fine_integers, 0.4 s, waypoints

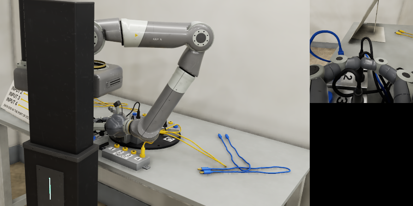R 211 73 90, 14 98 -12, 99 -15 -1, 0, tips 0 -13 159, 30 113 166, 0 7 161, -30 112 167. Base. Camera -1023 -729 636, 88 38 -30, 41 -91 6
21115,7325,9045,-14136,-12102,-12448,0,0,-1286,15892,3034,11254,16616,0,713,16135,-3034,11187,16658,0,0,0

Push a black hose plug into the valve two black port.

21205,7078,8985,-14077,-12118,-12366,1997,0,-2387,15795,3034,12371,15709,0,2167,16026,-3034,12503,15717,2,0,4
